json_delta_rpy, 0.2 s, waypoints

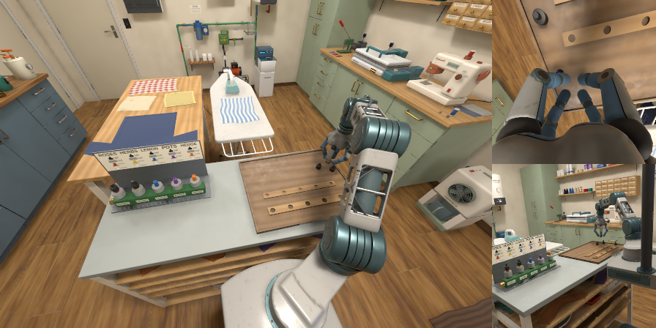R 530 -390 105, 0 1 -100, 84 54 1, 27, tips 0 -23 158, 23 0 157, 0 23 158, -23 0 157. Base. Head -13 46. Camera 19 144 705, 68 -16 -72, -23 -97 0

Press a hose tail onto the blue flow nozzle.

{"arm": {"position": {"x": -1.6, "y": -32.9, "z": -3.5}, "rotation": {"roll": -0.5, "pitch": -0.1, "yaw": 4.3}, "thumb": {"thumb_x": 0.0, "thumb_y": -0.2, "thumb_z": 0.1}, "index": {"index_x": 0.0, "index_y": 0.0, "index_z": 0.4}, "middle": {"middle_x": 0.0, "middle_y": 0.4, "middle_z": 0.0}, "ring": {"ring_x": -0.3, "ring_y": 0.0, "ring_z": 0.4}}, "base": {"forward": -0.1, "left": 0.0, "turn_left": 0.0}}
